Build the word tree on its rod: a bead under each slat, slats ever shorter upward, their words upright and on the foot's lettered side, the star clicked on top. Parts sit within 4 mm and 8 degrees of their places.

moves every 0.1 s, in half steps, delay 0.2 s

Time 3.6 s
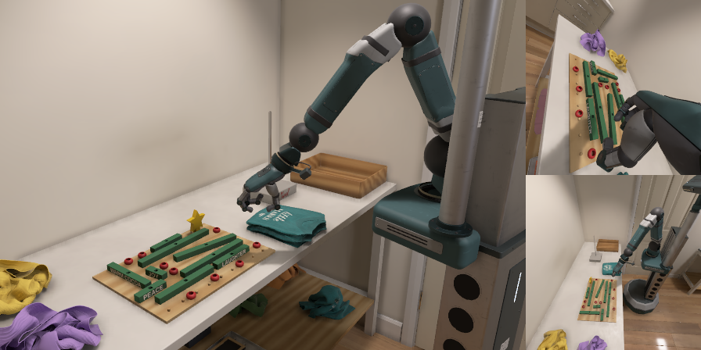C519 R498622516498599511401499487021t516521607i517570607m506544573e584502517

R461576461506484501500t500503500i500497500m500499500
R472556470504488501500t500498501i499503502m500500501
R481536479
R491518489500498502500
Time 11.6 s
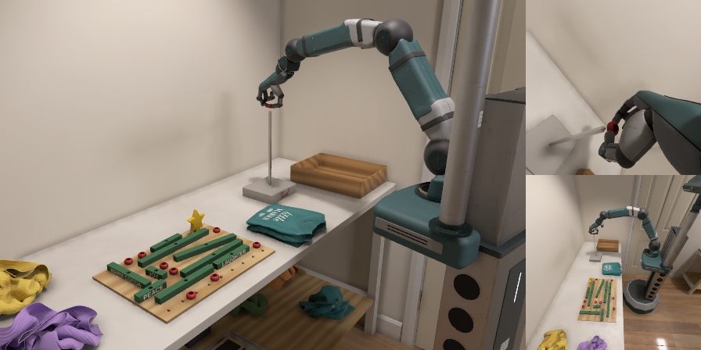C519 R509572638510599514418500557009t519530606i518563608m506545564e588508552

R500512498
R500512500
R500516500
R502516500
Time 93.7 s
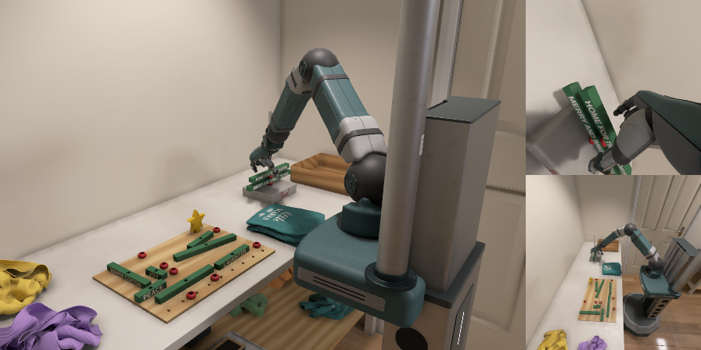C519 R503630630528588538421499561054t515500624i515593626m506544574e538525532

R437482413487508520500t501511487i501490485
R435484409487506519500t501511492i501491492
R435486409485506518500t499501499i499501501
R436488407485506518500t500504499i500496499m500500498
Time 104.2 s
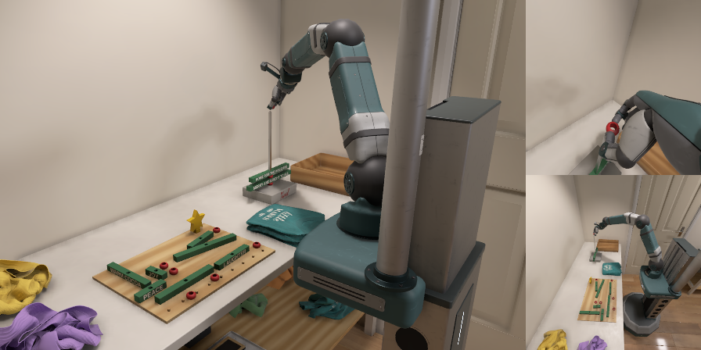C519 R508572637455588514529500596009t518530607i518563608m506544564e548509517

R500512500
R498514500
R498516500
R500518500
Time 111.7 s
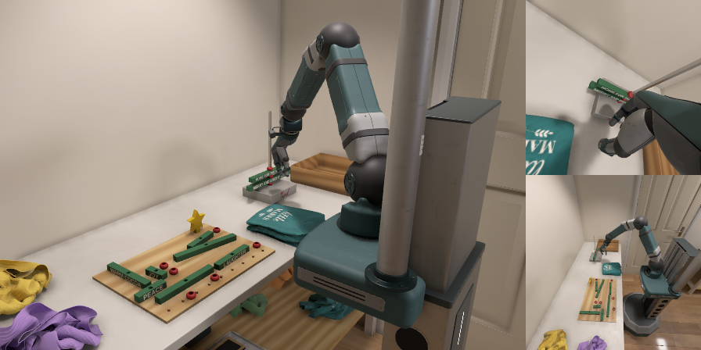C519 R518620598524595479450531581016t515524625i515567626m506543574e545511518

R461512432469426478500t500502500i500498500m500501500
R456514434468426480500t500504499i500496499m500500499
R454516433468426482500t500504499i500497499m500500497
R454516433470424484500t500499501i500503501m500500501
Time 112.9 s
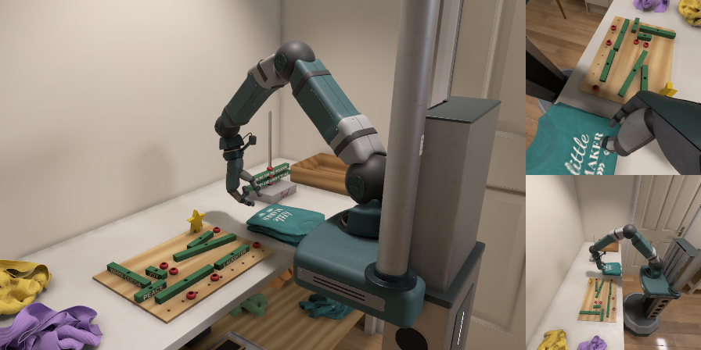C519 R494628560566573514447560440012t515528625i515565625m506544574e520522517

R453522443466428501500
R451522445463428503500
R451522445463430503500
R449524445461430505500
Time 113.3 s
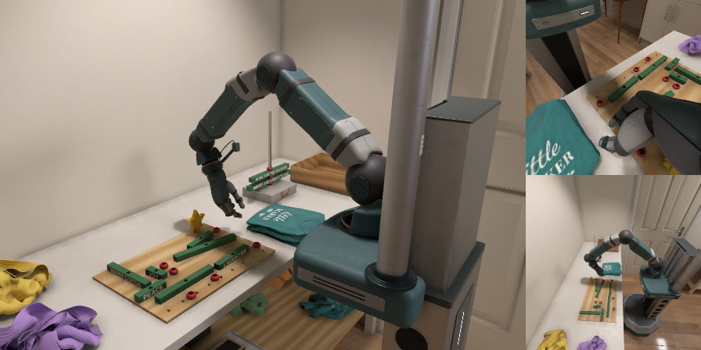C519 R482633546553580530495538407012t515528625i515565625m506544574e506529513

R449524447461432505500
R454524452463438507500
R459522456467444508500
R470516468475458507500
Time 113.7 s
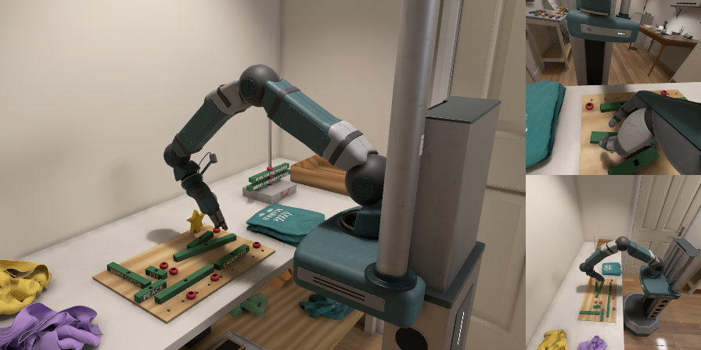C519 R470638535535589528542512410012t515528625i515565625m506544574e497537507

R481510479483474504500
R491506491492488503500
hold
R500500502498500500500
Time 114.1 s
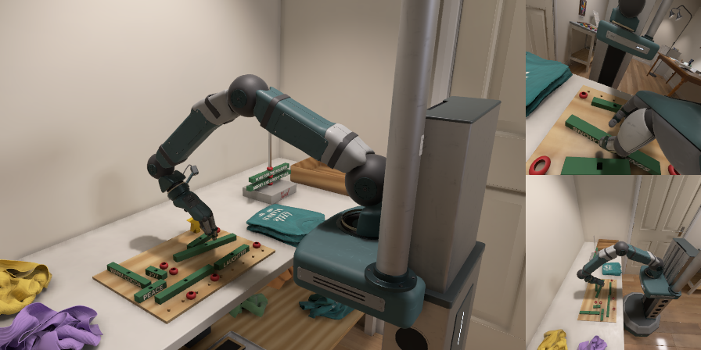C519 R464642528525595521564500423012t515528625i515565625m506544574e494540504

hold
R500500502500500500500
hold
hold
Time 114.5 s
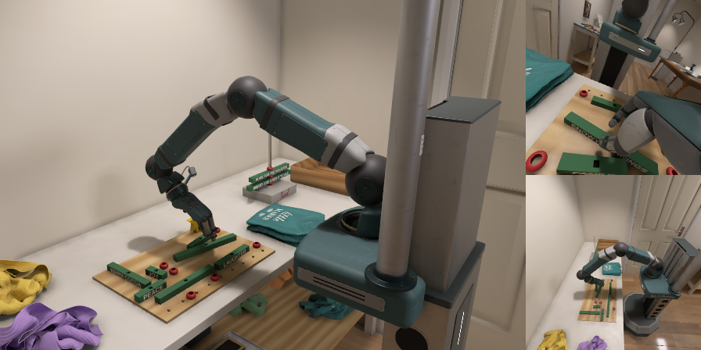C519 R464642528524595520564500424012t515528625i515565625m506544574e493540504

R502508500
R502516500
R502520500
R500520502
R500520502
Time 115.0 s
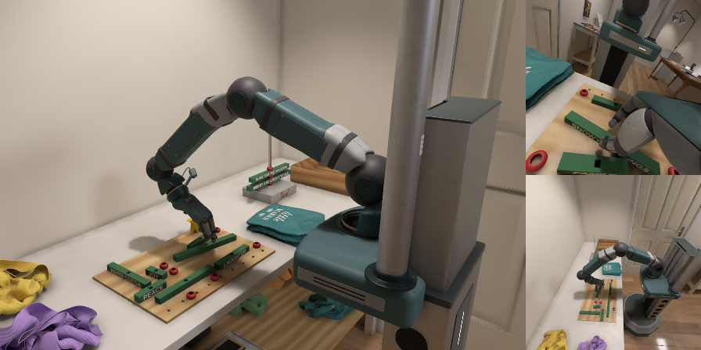C519 R464643528524595520564500424012t515528625i515565625m506544574e493541505

R500518500
R500514500
R500510500
hold
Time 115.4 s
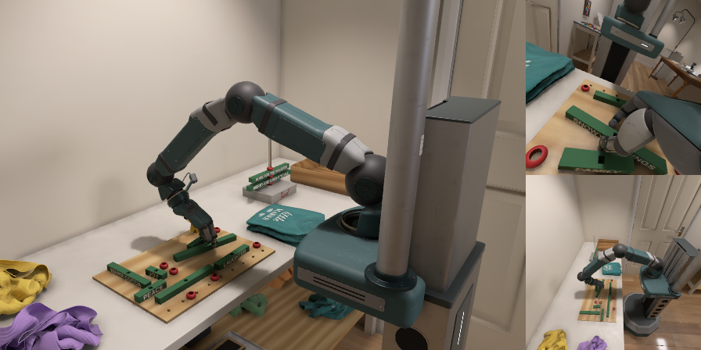C519 R464648528524595520564500423012t515528625i515565625m506544574e492544505

hold
Rt500507500i501496501
hold
Rt500507500i501495500
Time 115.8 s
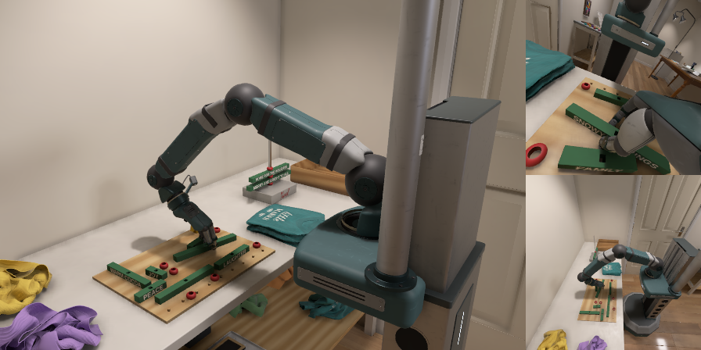C519 R464649528524595520564500423012t515528625i515565625m506544574e492544505

Rt500503499i500496499
Rt500507497i500492497m500500499
Rt501511496i502488496m500500497
Rt501512496
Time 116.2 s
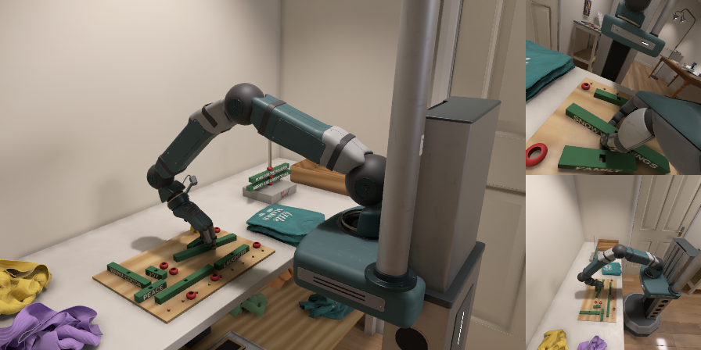C519 R464649528524595520564500423007t515531625i515562626m506544574e492544505

Ri502489497m500500497
Rt501511497m500500497
Rm500500497
hold
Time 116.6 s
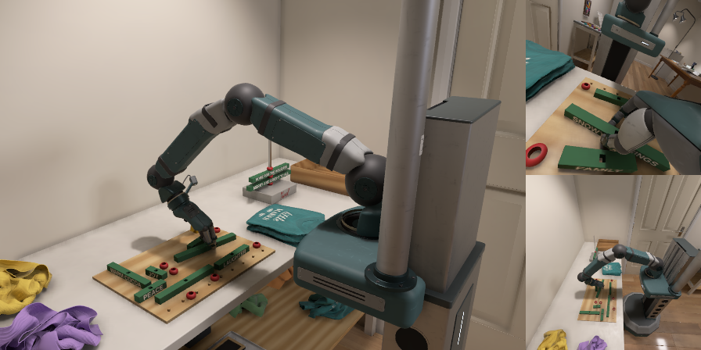C519 R464649528524595520564500423006t515532624i516562626m506544570e492544505

R500498500m500500497
R500486500
R500472500
R500462502506506501500m500500497
R499458504512514500500
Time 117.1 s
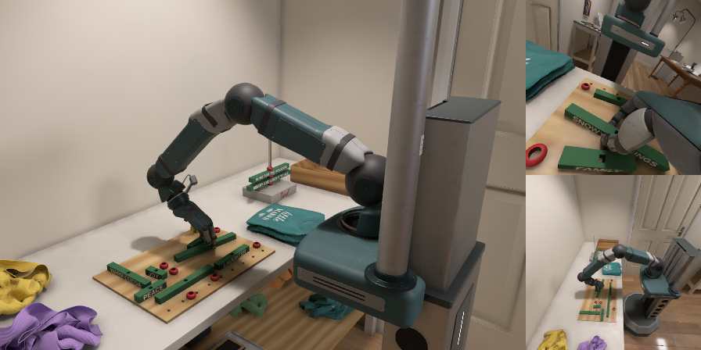C519 R464648528524595520564500423006t515532624i516562626m507544567e492544505

R496456512524528501500
R494456517534540502500m500501498
R491456525540552503500
R486454528544560506500
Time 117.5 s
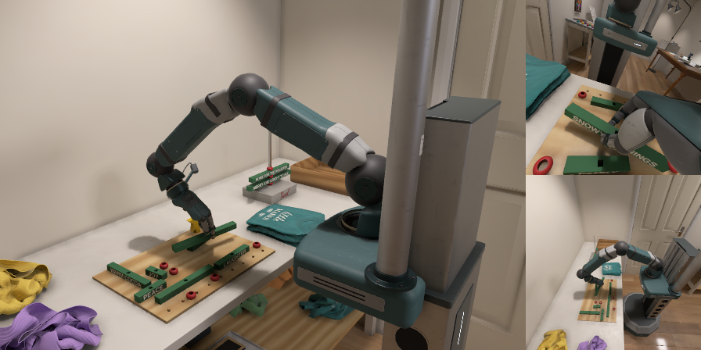C519 R463639530526593526556508418006t515532624i516562626m507544564e495537504

R483454534543564508500
R485454536541566511500
R484456542539568513500
R482458544534568515500
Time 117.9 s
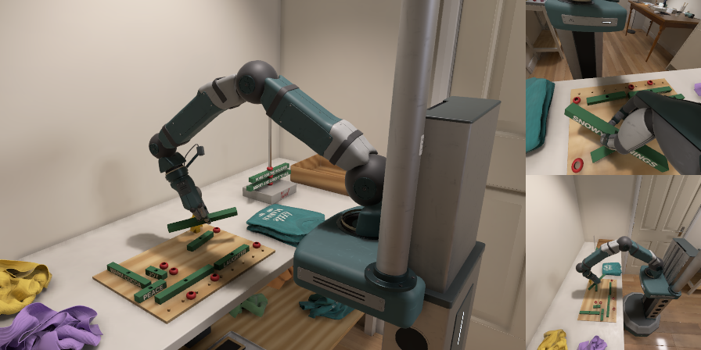C519 R461629536537584540519536409007t515532624i516562626m507545562e500531504

R482462546532568516500
R484466548530570518500
R483468552528570520500
R485472554525570524500
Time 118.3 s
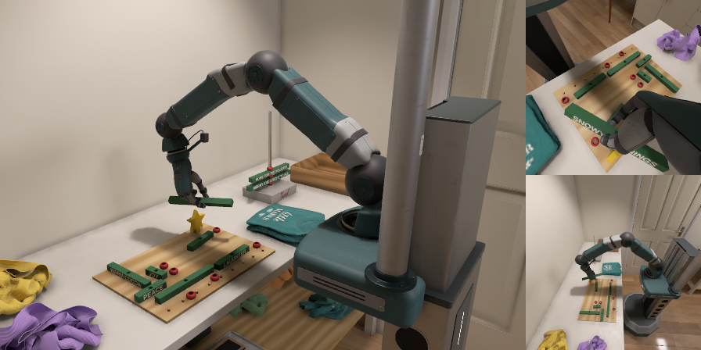C519 R458621545550577540471558424007t515532624i516562626m507545562e505525505

R484478556523570525500
R488484557521570527500
R488492559518570529500
R490498559516570530500
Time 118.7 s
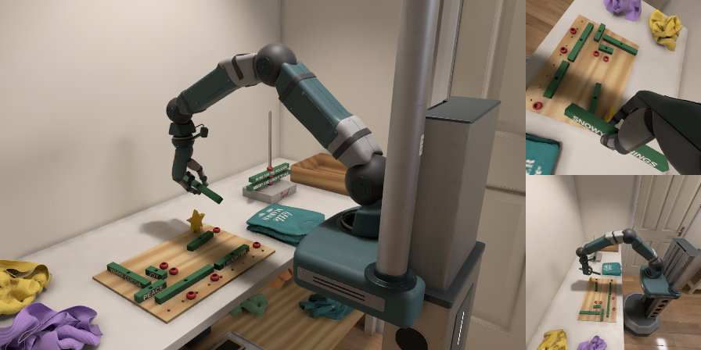C519 R455615556555579527431561461007t515532624i516562626m507545562e510522507

R494506562514570530500
R498514562512570532500
R500524561509570536500t502511497
R504530559507570537500
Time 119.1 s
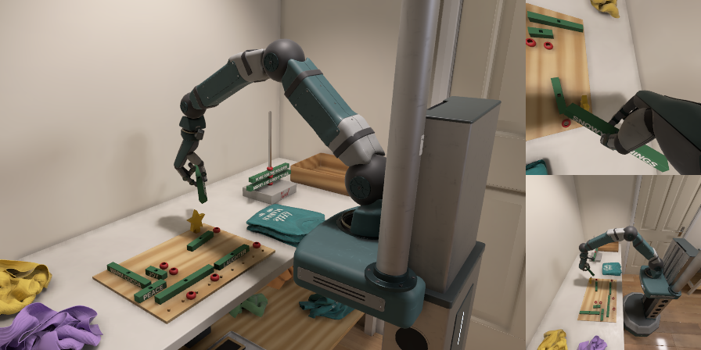C519 R453615569546589507412544515007t515532624i516562626m507545562e516520511

R507540557505568537500
R511548556503566539500
R513556554501566540500
R517562551498564542500
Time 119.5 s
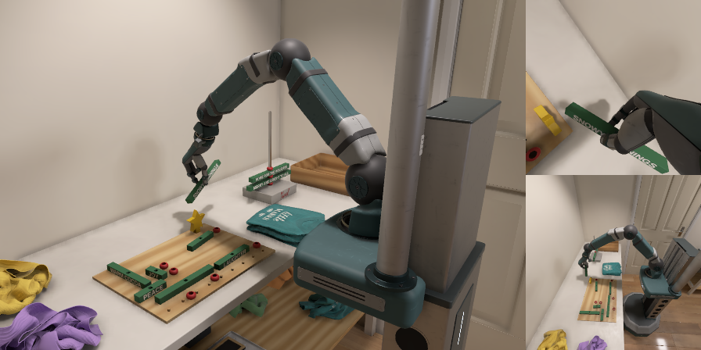C519 R452621579525597495420524555007t516532624i516562626m507545562e518520514

R520570547496562542500
R523572541495558540500
R520568533495548536500
R519560525496536528500
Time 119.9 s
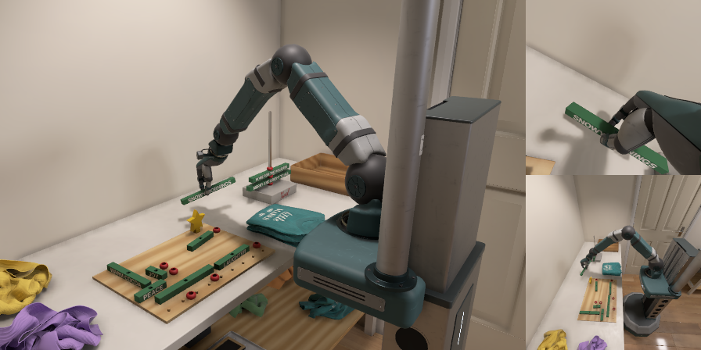C519 R454635591488599490454504589007t516532624i516562626m507545562e519526521

R513550512498520516500
R505540505
R502532502
R502526500500498498500
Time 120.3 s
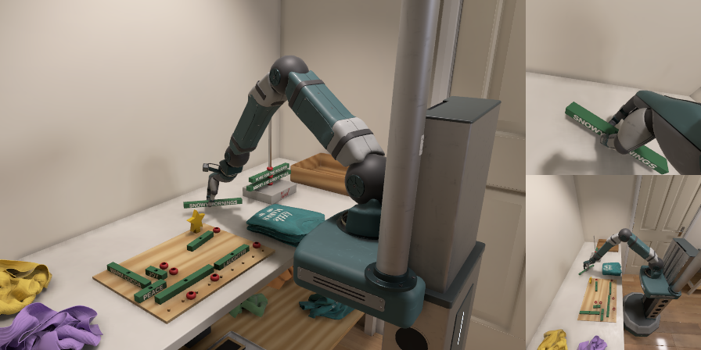C519 R456646595470595492475500597007t516532624i516562626m507545562e518532526

R500514500503490492500
R498504500506480485500
R496500499509474479500
R496498499509470479500
